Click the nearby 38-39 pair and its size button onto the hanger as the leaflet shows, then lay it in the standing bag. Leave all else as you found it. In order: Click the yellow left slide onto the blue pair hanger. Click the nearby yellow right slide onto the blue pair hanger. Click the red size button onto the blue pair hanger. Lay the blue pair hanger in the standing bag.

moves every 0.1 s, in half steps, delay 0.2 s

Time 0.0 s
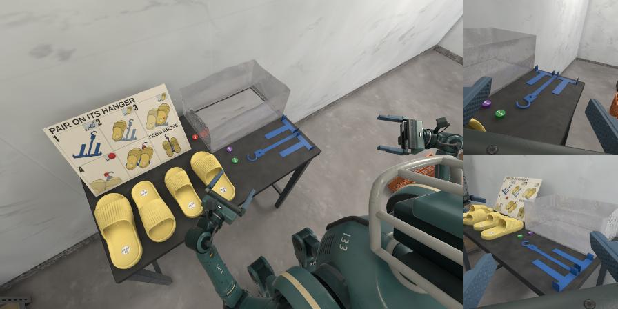C557 R632645370403508522519476595110e695691303 L508661325550508586585512450110e514711238

hold
R500496500 L500496500
R500486500e500486500 L500486500e500486500
R500472500e500470498 L500472500e502470500
R500460500e500460500 L500460500e502460500
R500452500e503456503 L500452500e494456501
R500448500e503454505 L500448500e493456504
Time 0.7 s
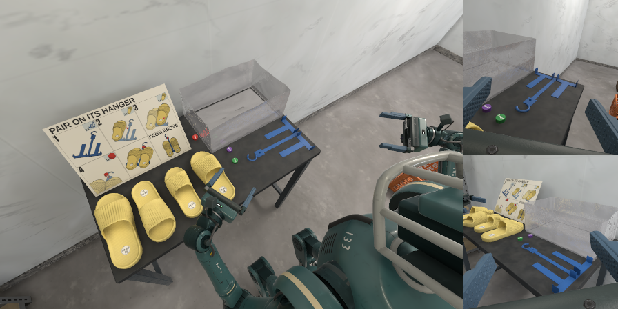C557 R632639370403508522519476595110e696685303 L508656326550508586585512450110e514705238

R500454500e500458502 L500454500e497458503
R500460500e500460500 L500460500e500460500
R500462500e500460500 L500462500e502460500
R500460500e500460500 L500460500e502460500
R500458500e500458500 L500458500e500458500
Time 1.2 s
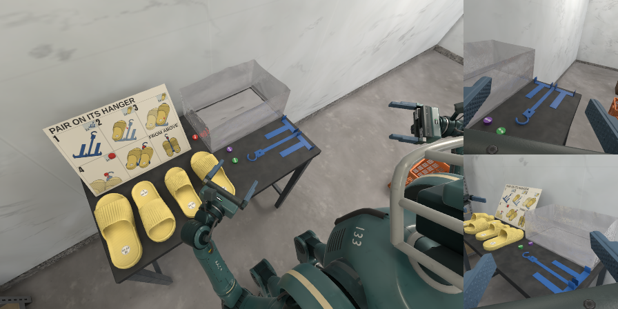C557 R632625370403508522519476595110e696673304 L508642326550508586585512449110e513694239

R500460500e500460498 L500460500e502460498
R500460500e500460500 L500460500e502458498
R500460500e500460500 L500458500e500458500
R500460500e500460498 L500460500e502460500
R500468500e497464495 L500470500e509462496
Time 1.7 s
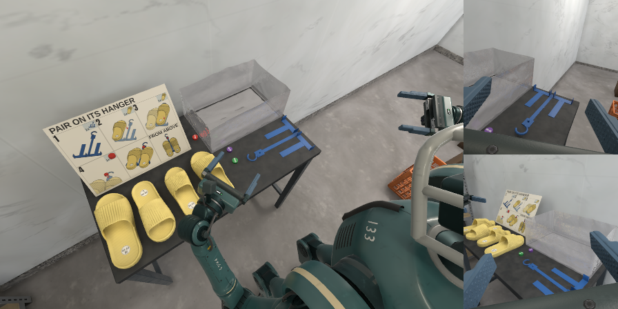C557 R632615371403508522519476595110e696662304 L508632326550508586585512449110e513682239

R500482500e496476493 L500484500e511474493
L500494500
hold
hold
hold
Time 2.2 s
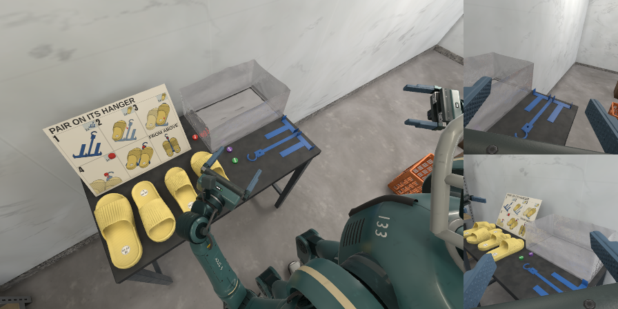C557 R632611371403508522519476595110e695657303 L508627326550508586585512449110e514677238

hold
B501501503
B506506511
B513513524
B520521538
B526527549
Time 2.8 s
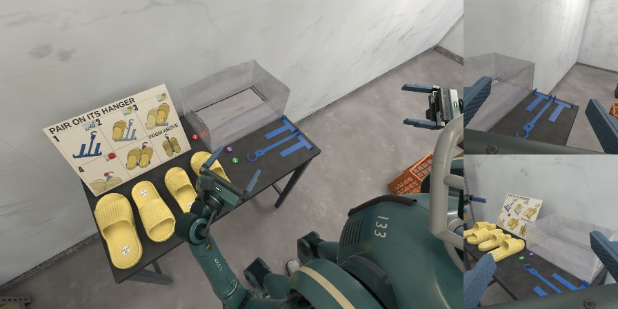C557 R625611372402508518516476596110e690657308 L503627323547508588587512453110e511677236

B529531556
B532534561
B532535563
B531534561
B528531556
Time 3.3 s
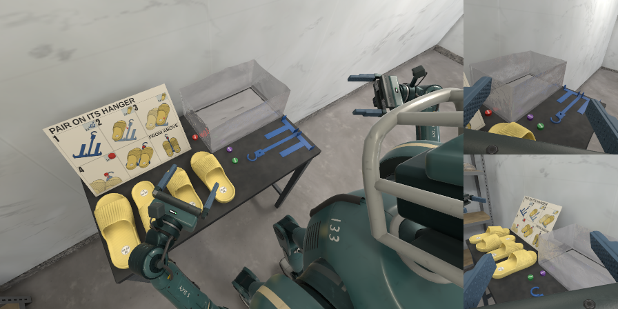C557 R576611380400508497495476597110e654657330 L467627305527508596595512472110e494677222

B525527549
B520521539
B514514527
B507507513
hold
